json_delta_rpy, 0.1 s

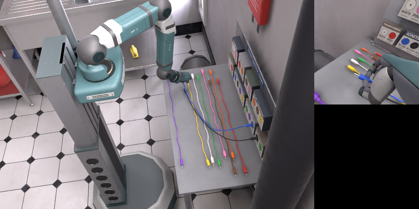R 416 267 48, -9 36 -93, 99 9 -6, 1, tips 18 35 105, 18 57 108, 7 45 63. Camera 324 -976 1359, -4 64 -76, 99 -9 -13

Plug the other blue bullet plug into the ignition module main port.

{"arm": {"position": {"x": 12.8, "y": -4.7, "z": 9.2}, "rotation": {"roll": 1.7, "pitch": 2.5, "yaw": -5.3}, "grip": 0.00, "thumb": {"thumb_x": -0.3, "thumb_y": -1.5, "thumb_z": 0.8}, "index": {"index_x": 0.0, "index_y": 1.0, "index_z": 0.5}}}
